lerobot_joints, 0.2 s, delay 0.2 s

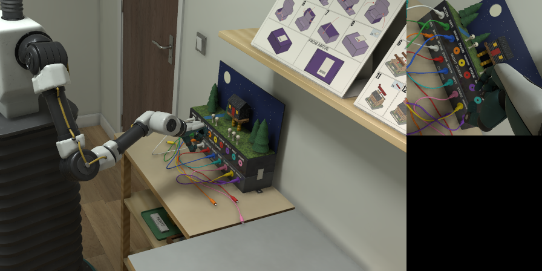R joints -4 30 113 19 -46 -12, 496 -360 156, 44 -24 -87, 87 37 33, 12, tips 17 28 107, 17 66 108, 6 43 74, -10 40 66, -21 39 60. Torso joints 424. Base. Camera -600 -1553 1067, 60 65 -47, 76 -65 8
{"j1.pos": -4.1, "j2.pos": 30.0, "j3.pos": 113.0, "j4.pos": 19.1, "j5.pos": -45.9, "j6.pos": -12.2, "grip.pos": 12, "thumb_x.pos": 17.0, "thumb_y.pos": 27.9, "thumb_z.pos": 106.8, "index_x.pos": 17.4, "index_y.pos": 66.0, "index_z.pos": 108.0, "middle_x.pos": 6.1, "middle_y.pos": 43.3, "middle_z.pos": 74.3, "ring_x.pos": -9.9, "ring_y.pos": 39.9, "ring_z.pos": 66.0, "little_x.pos": -21.2, "little_y.pos": 38.9, "little_z.pos": 59.6, "t1.pos": 424.1, "forward.pos": 0.0, "left.pos": 0.0, "turn_left.pos": 0.0}

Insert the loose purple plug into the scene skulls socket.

{"j1.pos": -3.3, "j2.pos": 13.8, "j3.pos": 109.8, "j4.pos": -17.8, "j5.pos": -51.1, "j6.pos": 24.1, "grip.pos": 12, "thumb_x.pos": 16.9, "thumb_y.pos": 27.3, "thumb_z.pos": 106.7, "index_x.pos": 17.3, "index_y.pos": 65.9, "index_z.pos": 108.0, "middle_x.pos": 5.9, "middle_y.pos": 43.6, "middle_z.pos": 73.8, "ring_x.pos": -10.0, "ring_y.pos": 40.0, "ring_z.pos": 66.5, "little_x.pos": -20.9, "little_y.pos": 38.8, "little_z.pos": 59.6, "t1.pos": 424.1, "forward.pos": 0.0, "left.pos": -0.2, "turn_left.pos": 0.0}
